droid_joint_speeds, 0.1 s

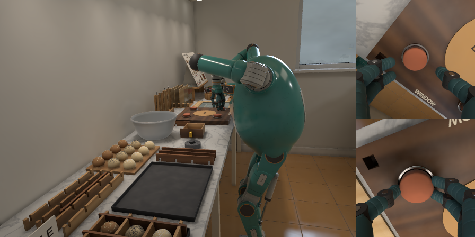R joints 58 116 -73 138 90 -58 -34, 251 -408 904, 0 -1 -100, 29 96 0, 43, tips 0 -30 145, 12 31 147, -12 30 147. L joints 118 3 -84 89 -77 76 57, 255 -196 955, 0 0 -100, 64 -77 0, 59, tips 0 39 145, 12 -38 147, -12 -37 146. Torso joints 478. Base. Camera 46 1466 1327, 27 -93 -26, -96 -26 -6

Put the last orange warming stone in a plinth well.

[0.00, 0.00, 0.00, 0.00, 0.00, 0.00, 0.00, 0.65, 0.000, -0.022, 0.000, 0.000, 0.020, -0.010, 0.000, 0.021, -0.010, 0.00, 0.00, 0.00, 0.00, 0.00, 0.00, 0.00, 0.53, 0.000, 0.000, 0.000, 0.000, 0.000, 0.000, 0.000, 0.000, 0.000, 0.000, 0.000, 0.000, 0.00]
